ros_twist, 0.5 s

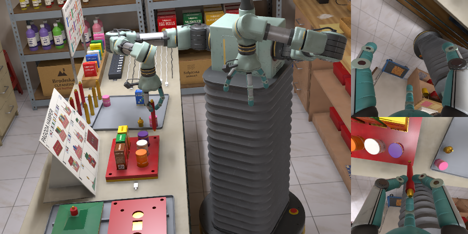R 396 -269 171, 0 0 -100, -99 -14 0, 12, tips 0 -13 146, 13 7 146, -12 8 146. L 422 162 329, 0 0 -100, 0 -100 0, 142, tips 0 82 147, 71 -41 147, -71 -41 147. Base. Camera 1888 768 1124, -74 -46 -49, -49 87 -8

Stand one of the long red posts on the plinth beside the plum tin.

right_twist: {linear: {x: 0.002, y: -0.003, z: -0.065}, angular: {x: 0.00, y: 0.00, z: 0.00}}
right_gripper: {position: 0.000}
right_thumb: {thumb_x: 0.000, thumb_y: 0.000, thumb_z: 0.000}
right_index: {index_x: 0.000, index_y: 0.000, index_z: 0.000}
right_middle: {middle_x: 0.000, middle_y: 0.000, middle_z: 0.000}
left_twist: {linear: {x: 0.000, y: 0.000, z: 0.000}, angular: {x: 0.00, y: 0.00, z: 0.00}}
left_gripper: {position: 0.142}
left_thumb: {thumb_x: 0.000, thumb_y: 0.000, thumb_z: 0.000}
left_index: {index_x: 0.000, index_y: 0.000, index_z: 0.000}
left_middle: {middle_x: 0.000, middle_y: 0.000, middle_z: 0.000}
cmd_vel: {linear: {x: 0.000, y: 0.000}, angular: {z: 0.000}}
